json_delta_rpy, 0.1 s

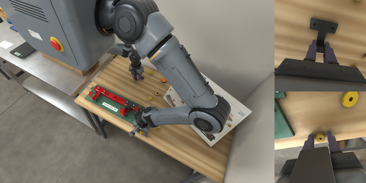R 17 -290 17, -1 0 -100, 0 -100 0, 42. L 356 -57 38, 0 0 -100, 0 -100 0, 24. Base. Camera -300 -445 917, 51 30 -81, 50 -87 -1

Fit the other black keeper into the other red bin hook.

{"right": {"position": {"x": -0.3, "y": -0.2, "z": 0.1}}, "left": {"position": {"x": -8.3, "y": 4.3, "z": 7.4}, "grip": 0.00}}
